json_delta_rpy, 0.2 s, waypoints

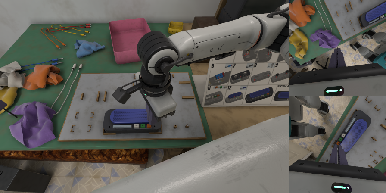R 327 -122 94, -1 -1 -100, 100 8 -1, 5. L 435 246 228, 0 0 -100, -63 -78 0, 2. Base. Head -21 54. Camera 139 -25 513, 55 -21 -81, -35 -94 0

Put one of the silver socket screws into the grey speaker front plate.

{"right": {"position": {"x": 14.8, "y": 47.5, "z": -1.1}, "rotation": {"roll": 0.3, "pitch": -0.6, "yaw": 0.8}, "grip": 0.00}, "left": {"position": {"x": -0.3, "y": -0.2, "z": 0.2}, "rotation": {"roll": -0.1, "pitch": 0.0, "yaw": 0.0}, "grip": 0.00}, "base": {"forward": -0.1, "left": 0.0, "turn_left": 0.0}, "head": {"pan": -0.1, "tilt": 0.0}}
